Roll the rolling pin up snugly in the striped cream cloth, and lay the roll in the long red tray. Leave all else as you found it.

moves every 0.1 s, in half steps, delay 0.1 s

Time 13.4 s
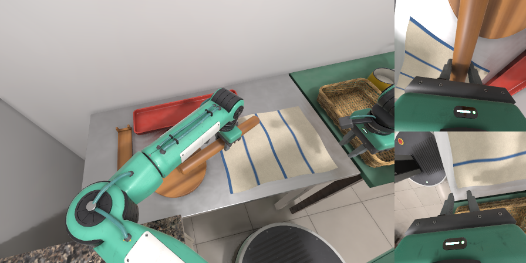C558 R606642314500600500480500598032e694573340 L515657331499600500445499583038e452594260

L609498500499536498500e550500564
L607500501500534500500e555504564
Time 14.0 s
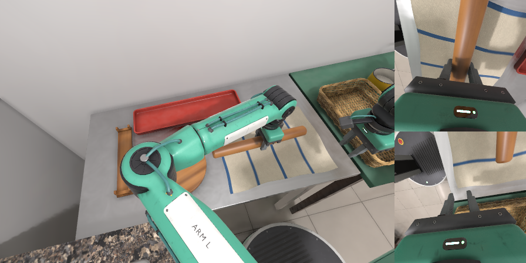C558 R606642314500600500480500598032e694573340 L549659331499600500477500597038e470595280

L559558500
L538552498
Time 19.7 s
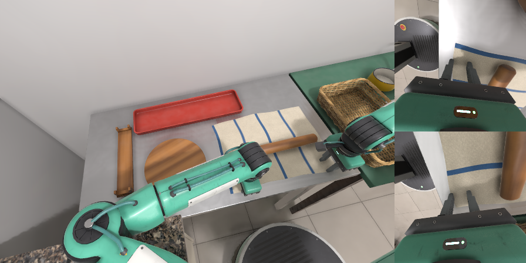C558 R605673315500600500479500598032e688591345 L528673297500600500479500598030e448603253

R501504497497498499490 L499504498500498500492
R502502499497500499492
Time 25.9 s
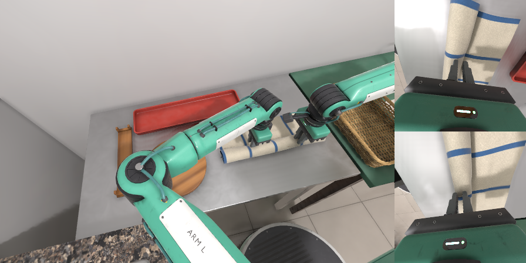C558 R583663338500600501476499597013e672585349 L540662334500600499476501597012e467599278

R486506558500500500497 L507506471e494506494
R485502556 L499516503e505512504
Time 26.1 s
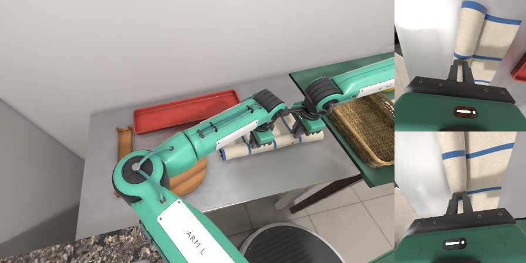C558 R582663344500600501476499597013e671585349 L541661331500600500476500597012e466597277

R489496551500500500503 L490514537
R510486522e508496498 L485508553
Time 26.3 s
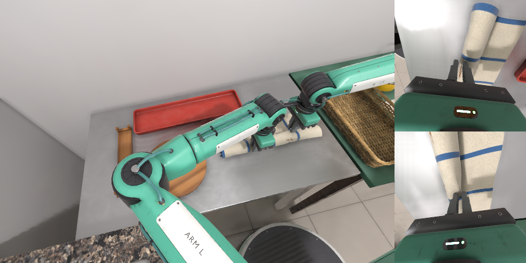C558 R580664350500600500476500597010e670586350 L541663330500600500476500597012e466598277

R531480495e530484493 L485510556
R544494476 L485510556
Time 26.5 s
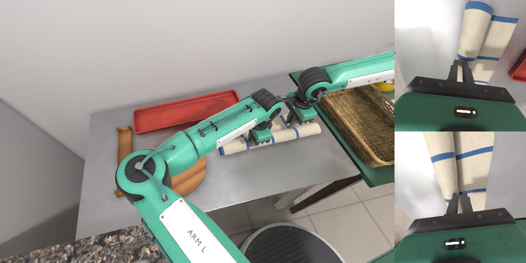C558 R581662354500600500476500597013e671585350 L540663336500600501476499597012e467598278

R541510480 L485508556
R521514509 L483502557
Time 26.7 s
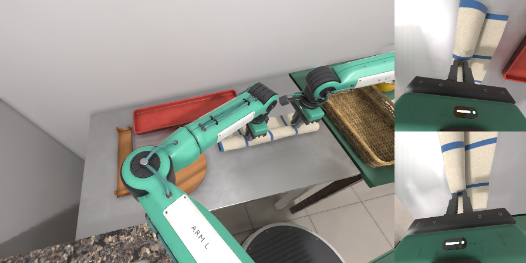C558 R585662351500600501476499597013e675584348 L538663342500600501476499597012e469598280

R497512540 L486498551
R485508553 L506490524
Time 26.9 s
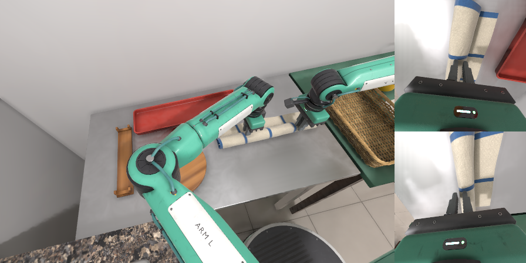C558 R588663352500600501476499597013e678585348 L537663348500600500476500597012e472599282

R484508554 L530484493
R485508556 L544492476
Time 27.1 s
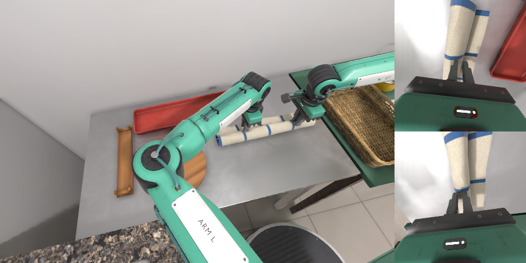C558 R587663358500600501476499597013e676586348 L537662352500600500476500597012e474599284

R485504556 L541508480
R483500557e472502506 L521516509
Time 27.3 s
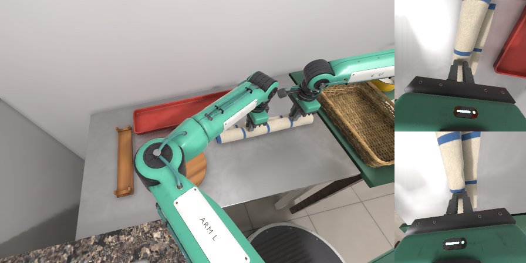C558 R585663364500600501476499597013e674586349 L541661350500600500476500597012e475598285

R489494551 L498512539
R508486523 L485508553
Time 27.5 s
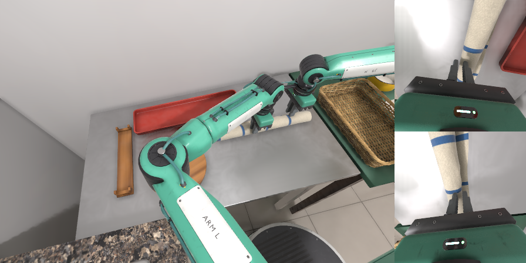C558 R584663370500600500476500597013e672587349 L544663350500600500476500597012e477599286

R530482493 L485510556e533504523
R544492476 L485510556
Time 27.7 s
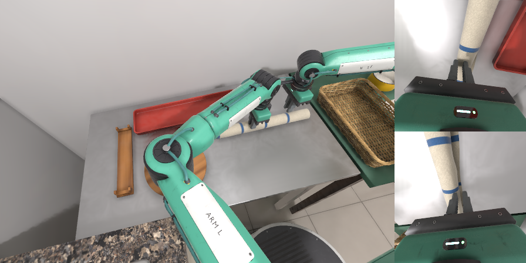C558 R584662373500600500476500597013e671586349 L543663356500600501476499597012e479599288

R541508480 L485508556
R518514508 L483504557
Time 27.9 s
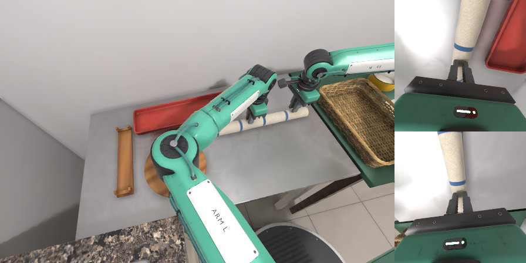C558 R589661371500600501476499597013e677586348 L542662362500600500476500597012e483599290

R496514539 L490498553500500500540
R485508556e471508509 L528490530500500500540
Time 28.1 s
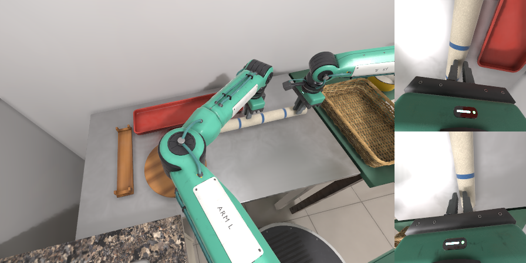C558 R592663371500600501476499597013e679587348 L540662368500600500476500597012e486600292

R485508553e466504509 L565482503500500500539
R492506532 L557484492
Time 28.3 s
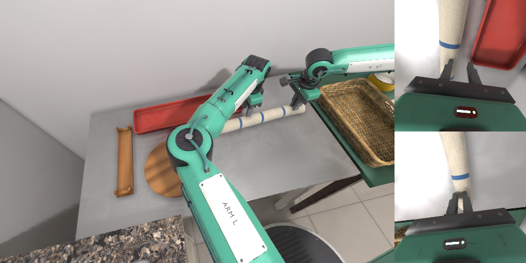C558 R590663377500600501476499597013e676587348 L542662372500600499476501597046e491599295

R498502508500500500500
hold
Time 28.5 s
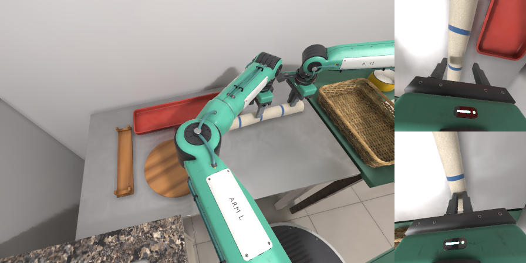C558 R589663381500600500476500597013e674587349 L549660372500600499476501597063e494598296

L497498499502500499500
hold
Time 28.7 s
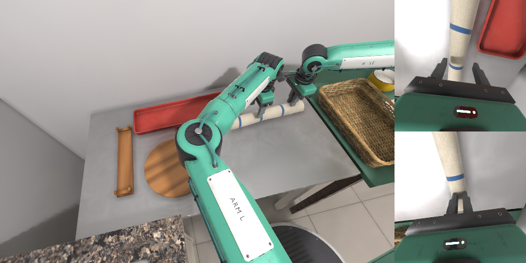C558 R589663382500600500476500597013e674587349 L549660371500600500476500597063e494598296

hold
hold
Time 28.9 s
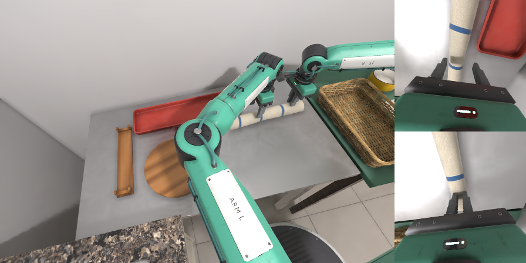C558 R589663382500600500476499597013e674587349 L549660372500600500476500597063e494598296

hold
hold
L498498496
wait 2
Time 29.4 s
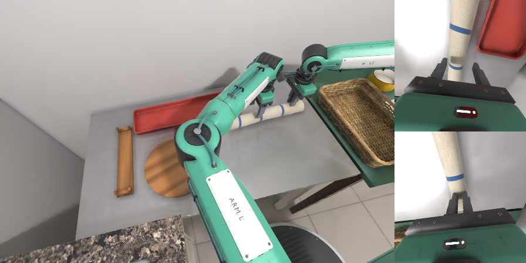C558 R589663382500600500476499597013e674587349 L549660371500600500476500597063e494598296

hold
L501504488
L502510478
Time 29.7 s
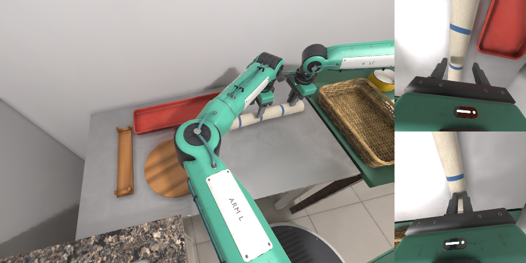C558 R589663382500600500476499597013e674587349 L549660371500600500476500597063e494598296

L501526481
L501538490
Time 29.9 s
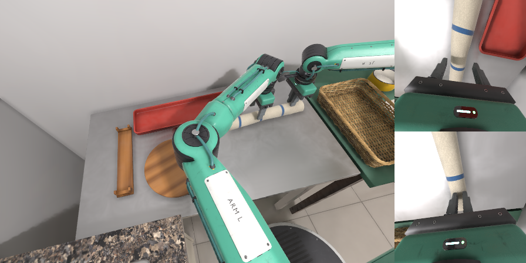C558 R589663382500600500476499597013e674587349 L549661369500600500476500597063e492599295

L503540496
L502532499500500500493
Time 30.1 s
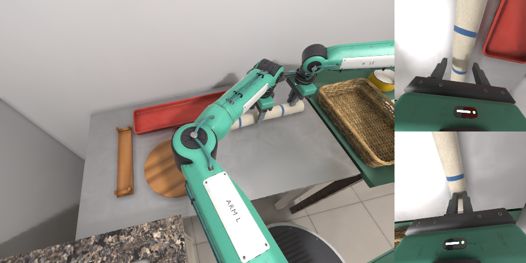C558 R589663382500600500476499597013e674587349 L549665368500600500476500597063e492601295

L499520498
L498510496
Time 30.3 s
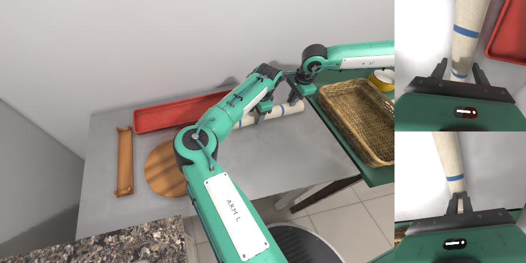C558 R589663382500600500476499597013e674587349 L550669369500600500476500597060e493603295

hold
L499500498
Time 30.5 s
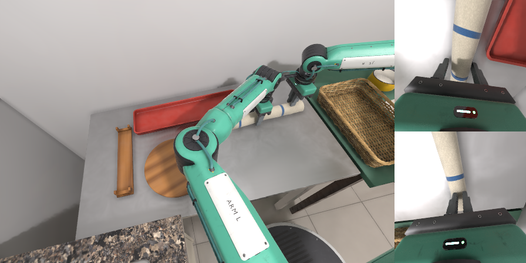C558 R589663382500600500476499597013e674587349 L550670368500600500476500597056e493604295

L500498500500500500460
L499498498500500500460
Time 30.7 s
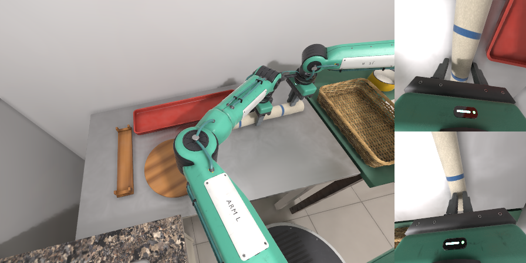C558 R589663382500600500476499597013e674587349 L550670368500600500476500597056e493604295

L501498497500502500490
L501498497500502500490
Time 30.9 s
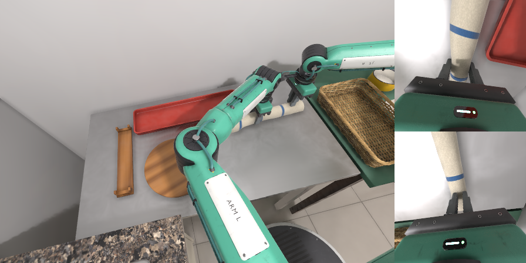C558 R589663382500600500476500597013e674587349 L549670369500600500475500597041e493604295

L501498497500502500490
hold
hold
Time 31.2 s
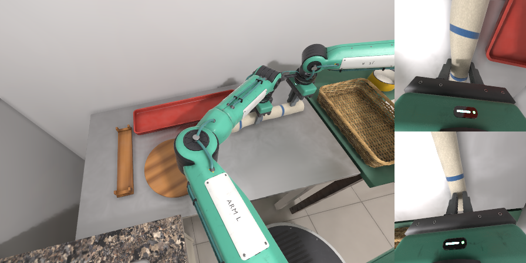C558 R589663382500600500476500597013e674587349 L549670369500600500475500597041e493604295

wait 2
R499478498 L500494496e505492504
R499448498 L500490496
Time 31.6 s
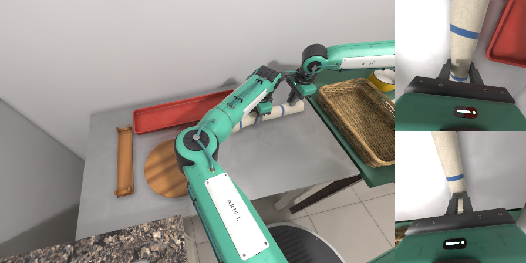C558 R589663382500600500476500597013e674587349 L549670369500600500475500597041e493604295

R500416496 L499472498
R502402492500500500504 L495452498
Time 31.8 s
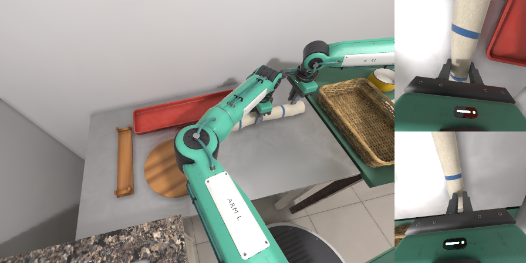C558 R589659382500600500476500597013e674585349 L550670369500600500476500597041e493603295

R510400481 L479426500
R520408466500500500517 L462414502
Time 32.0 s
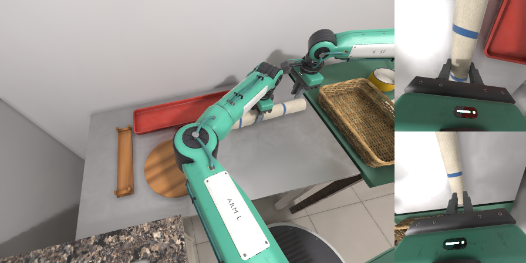C558 R590649381500600500476500597017e676581348 L549665369500600500476500597041e492601295

R535426447e541462480 L437426505
R547446431500500500517 L412454509500502500500
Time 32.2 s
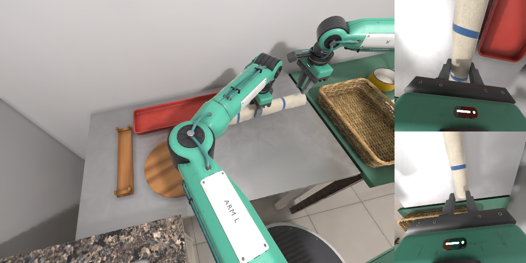C558 R592639378500600500476499597034e679577346 L546657369500600500476500597041e490597294

R554460423 L397478510e464488479
R556466422499500498509e562490471 L389492512e461496478
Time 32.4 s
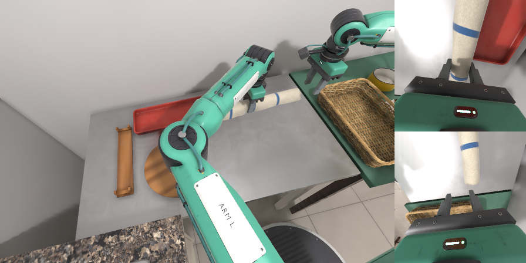C558 R596633371499600501476499597051e685573343 L537651370500600500477500597041e486594292

R547474436 L389498512e468502479
R534478450e534494484 L388500511501502502500e472504481
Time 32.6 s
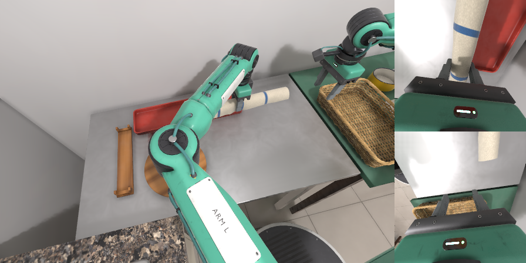C558 R602630363499600501476499597060e693573340 L525651372500600500477500597041e481593289

R517492473e517498493 L390502511e477508483
R504494491 L393496512e483504489
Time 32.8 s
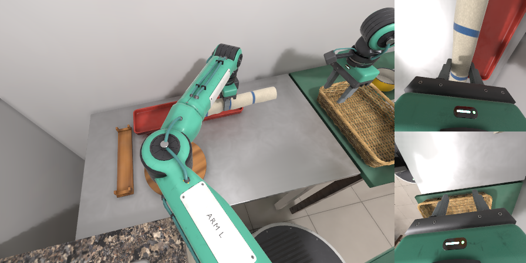C558 R606627358500600501476499597060e697572338 L514651373500600500478500598041e478594287

Re495504503 L407502509e487506493
L429498507e496504497
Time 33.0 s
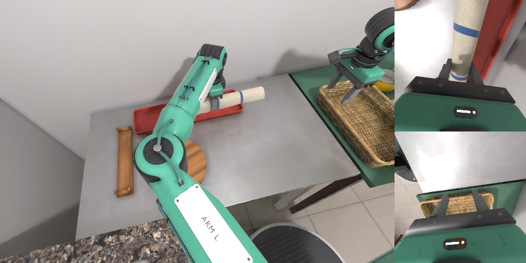C558 R607627357500600501476499597060e698571337 L502651375500600500478500598041e475594285

L460498501e501508502
R501494497 Le505500504
